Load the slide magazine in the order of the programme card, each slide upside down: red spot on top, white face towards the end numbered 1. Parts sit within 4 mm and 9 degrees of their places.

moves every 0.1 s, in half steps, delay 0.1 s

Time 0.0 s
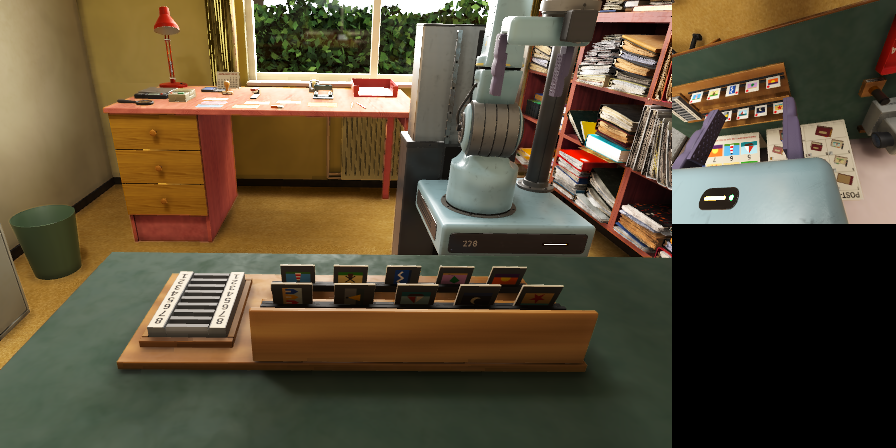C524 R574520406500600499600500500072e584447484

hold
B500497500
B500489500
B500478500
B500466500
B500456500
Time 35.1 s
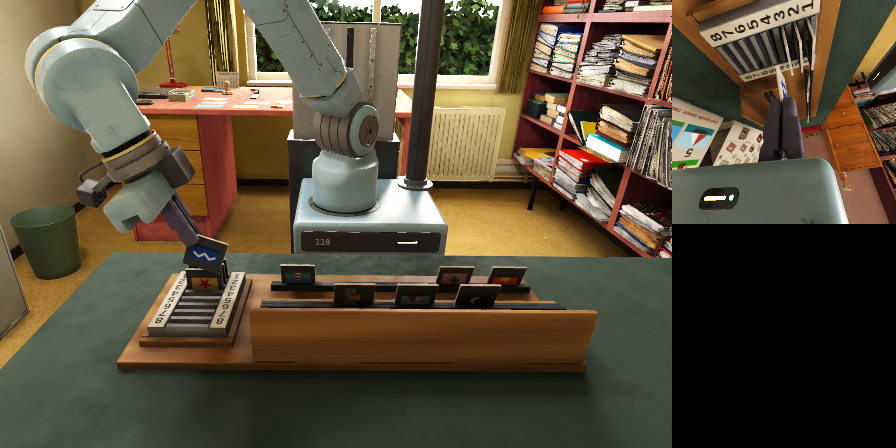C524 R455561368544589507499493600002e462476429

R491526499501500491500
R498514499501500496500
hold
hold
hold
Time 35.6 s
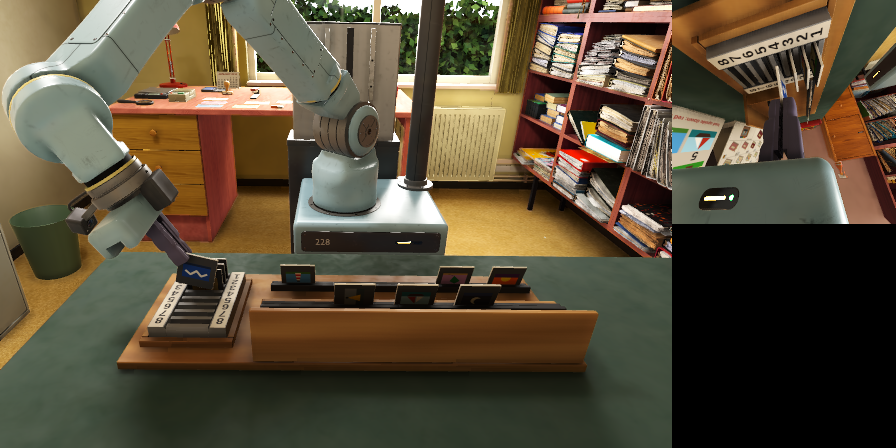C524 R454564368549587507499492600002e459479428

hold
R499506502500502486500
R497512501499504468500
R494518501501504462500
R496516502499502466500
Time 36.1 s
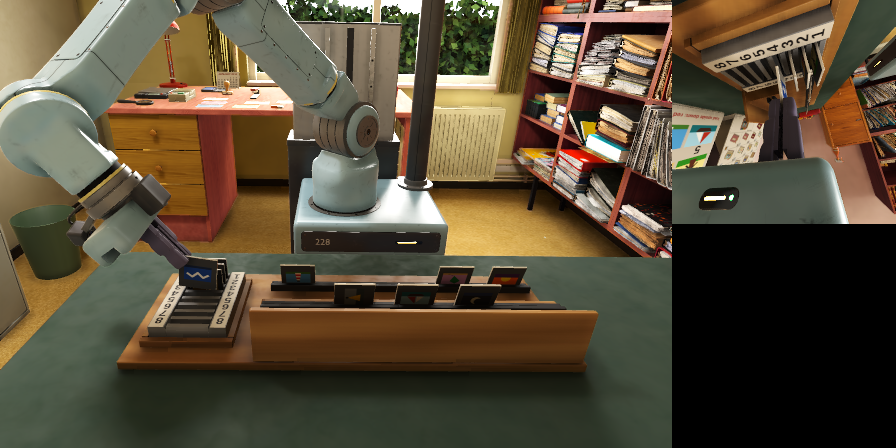C524 R454566368561579506500492600002e454483428

R499516502499502480500
R498518499500502493500
R501516498
R500516500
R501514503496500499500
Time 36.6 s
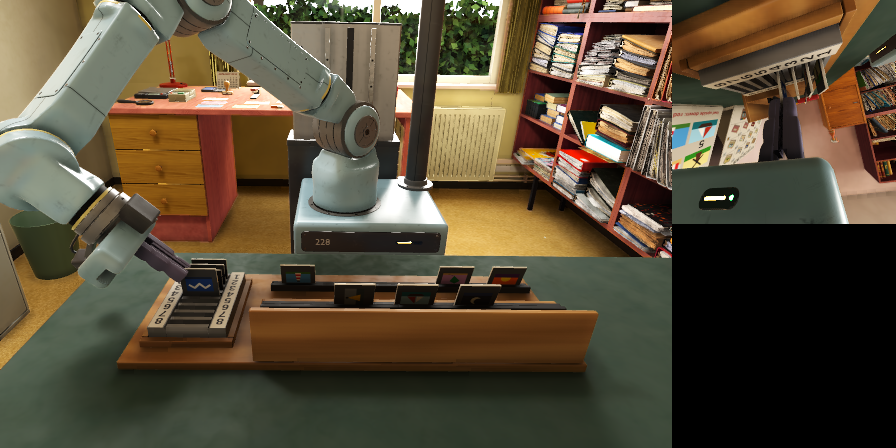C524 R453571368571571505500493600002e447490427

R501512503490500501500
R499508504490500501500e486498517
R499506504493500500500e484502518
R499504502496500499500e488502511
hold
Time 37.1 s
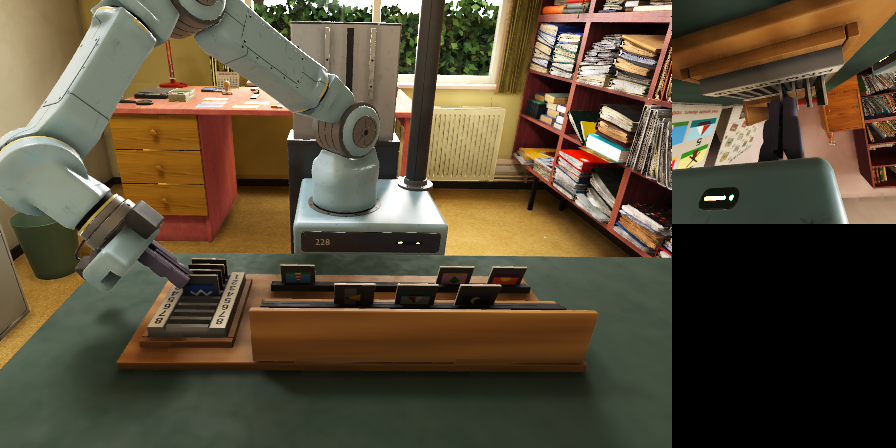C524 R453573369571571501500499600002e444491429

hold
hold
hold
hold
hold
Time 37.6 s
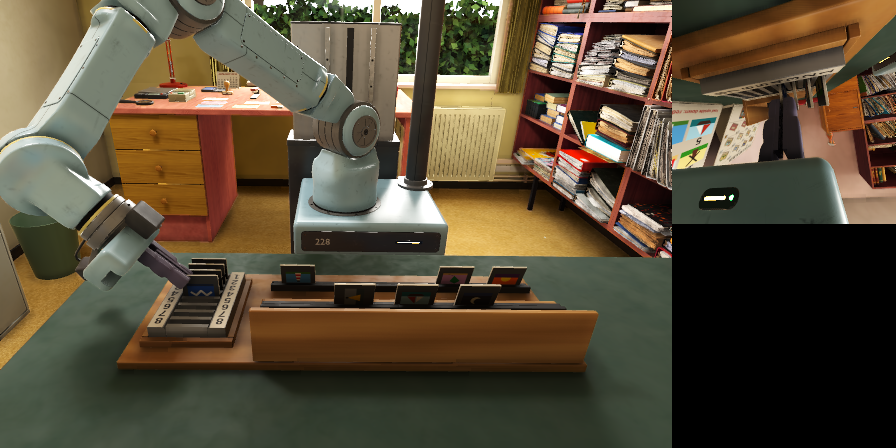C524 R453573369571571500500500600002e443491430

hold
hold
hold
hold
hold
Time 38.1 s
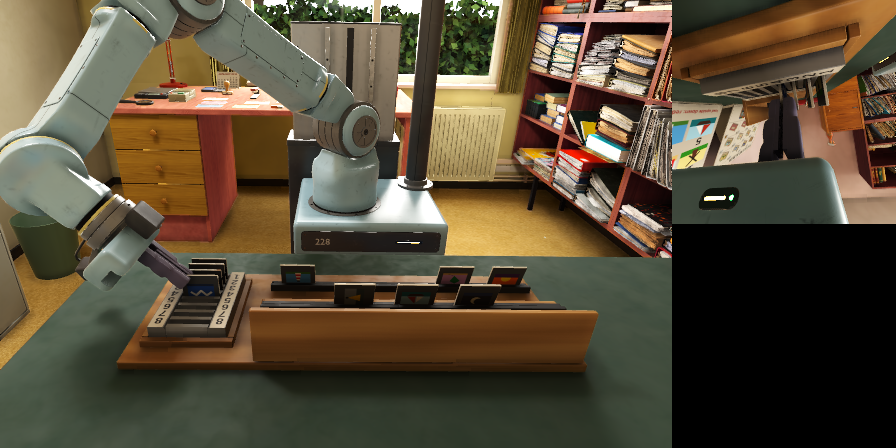C524 R453573369571571500500500600002e443491430

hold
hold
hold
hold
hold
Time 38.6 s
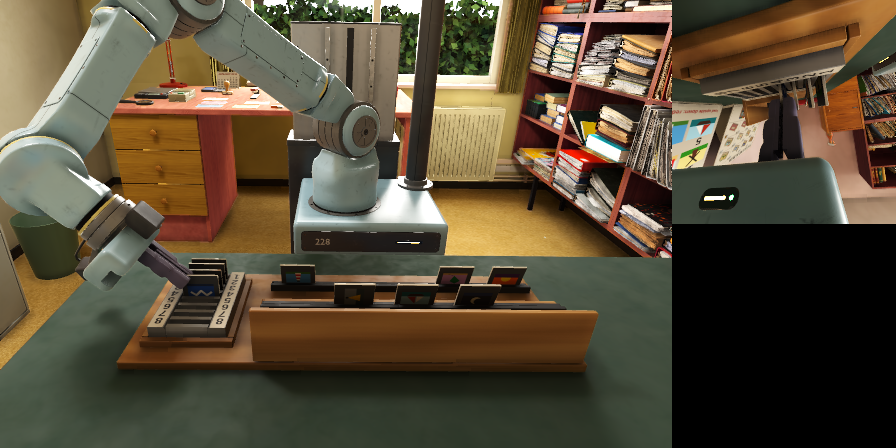C524 R453573369571571500500500600002e443491430

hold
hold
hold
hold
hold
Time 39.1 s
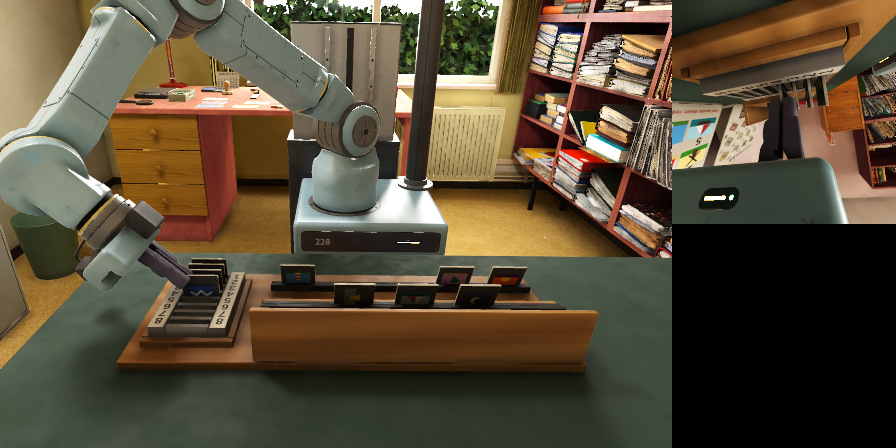C524 R453573369571571500500500600002e443491430

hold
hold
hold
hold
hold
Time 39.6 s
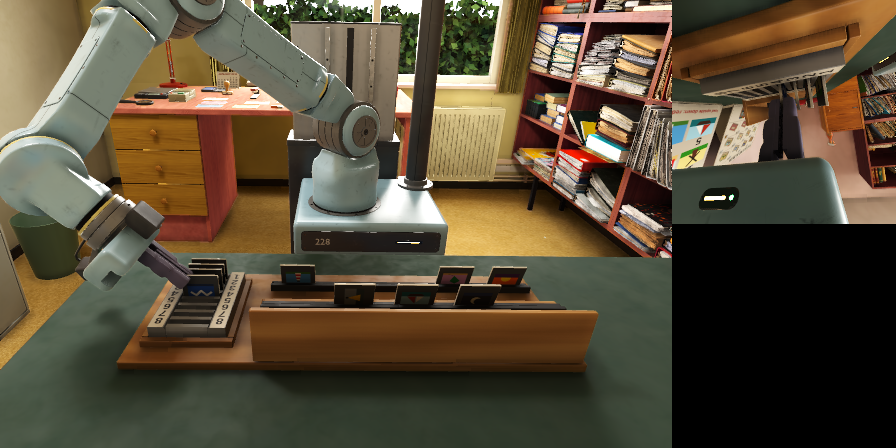C524 R453573369571571500500500600002e443491430

R500500500500500500519
hold
hold
hold
hold
